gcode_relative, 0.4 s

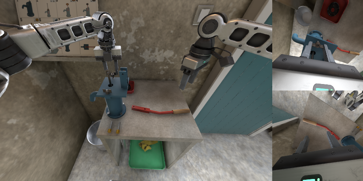R 466 -198 243, 0 0 -100, -66 75 0, 60. L 549 148 239, 0 1 -100, 15 -99 -1, 37. Base. Head 3 41. Camera 124 4 493, 75 4 -66, 5 -100 0

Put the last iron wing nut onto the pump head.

T1 G91 G1 X0.6 Y6.6 Z-22.1 A0.0 B0.0 C6.5 S44.0
T2 G91 G1 X-0.1 Y-0.1 Z-12.3 A0.0 B0.0 C-11.5 S0.0
